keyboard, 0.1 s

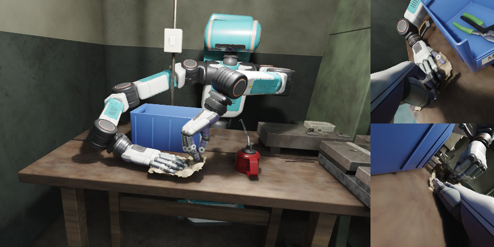R -62 368 598, 39 92 -6, 91 -39 -13, 26, tips 56 104 74, 27 140 92, 4 150 97, -18 141 93, -39 120 81. L 52 268 579, 19 98 -8, 98 -18 3, 0, tips 14 -46 122, 22 -56 121, 4 -55 122, -13 -52 119, -28 -54 107. Camera 1036, 2 29 96, 100 -5 0

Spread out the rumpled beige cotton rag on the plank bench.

R> x15 ring 1 0 -1 L> a7 r3 w1 q1
